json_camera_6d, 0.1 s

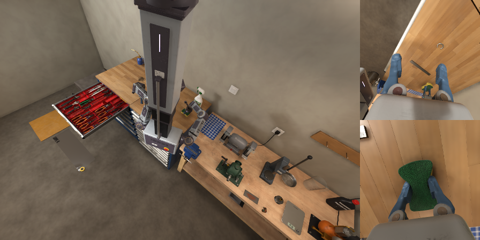R 67 -95 1695, -37 34 87, 64 -59 50, 29. L -366 -205 1460, -7 56 83, 32 -77 55, 72. Base. Camera 2342, 12 -57 -81
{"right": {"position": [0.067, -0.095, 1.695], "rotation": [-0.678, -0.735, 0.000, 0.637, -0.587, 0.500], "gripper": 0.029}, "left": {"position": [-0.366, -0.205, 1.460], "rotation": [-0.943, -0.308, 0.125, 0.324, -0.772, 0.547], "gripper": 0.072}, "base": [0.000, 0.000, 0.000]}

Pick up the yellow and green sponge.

{"right": {"position": [0.067, -0.094, 1.695], "rotation": [-0.678, -0.735, 0.000, 0.637, -0.587, 0.500], "gripper": 0.025}, "left": {"position": [-0.366, -0.205, 1.460], "rotation": [-0.943, -0.308, 0.125, 0.324, -0.772, 0.547], "gripper": 0.072}, "base": [0.000, 0.000, 0.000]}
